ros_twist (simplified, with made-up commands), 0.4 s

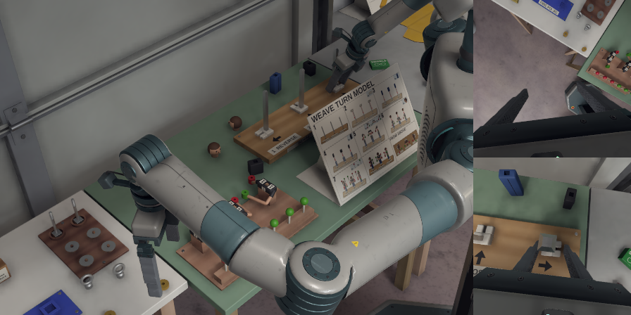R 347 -710 38, 32 -24 -92, -60 -80 -1, 61. L 628 427 380, 0 0 -100, 0 -100 0, 128. Base. Camera 304 1227 1357, 16 -74 -65, -98 -17 -5

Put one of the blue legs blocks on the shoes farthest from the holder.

right_twist: {linear: {x: 0.000, y: 0.000, z: 0.040}, angular: {x: 0.00, y: 0.00, z: 0.00}}
right_gripper: {position: 0.061}
left_twist: {linear: {x: 0.000, y: 0.000, z: 0.000}, angular: {x: 0.00, y: 0.00, z: 0.00}}
left_gripper: {position: 0.128}
cmd_vel: {linear: {x: 0.000, y: 0.000}, angular: {z: 0.000}}
